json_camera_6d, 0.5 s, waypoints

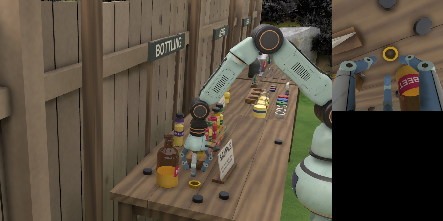R 113 231 1553, -4 95 30, -94 6 -33, 58, tips 0 -37 147, 32 19 146, -32 18 146. Base. Camera 743, 4 -95 -30
{"arm": {"position": [0.113, 0.231, 1.553], "rotation": [0.329, 0.298, -0.896, -0.943, 0.060, -0.326], "gripper": 0.058, "thumb": [0.000, -0.037, 0.147], "index": [0.032, 0.019, 0.146], "middle": [-0.032, 0.018, 0.146]}, "base": [0.000, 0.000, 0.000]}

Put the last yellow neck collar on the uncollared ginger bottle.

{"arm": {"position": [0.115, 0.247, 1.548], "rotation": [0.307, 0.293, -0.905, -0.951, 0.050, -0.306], "gripper": 0.058, "thumb": [0.000, -0.036, 0.147], "index": [0.032, 0.018, 0.146], "middle": [-0.032, 0.019, 0.146]}, "base": [0.000, 0.000, 0.000]}
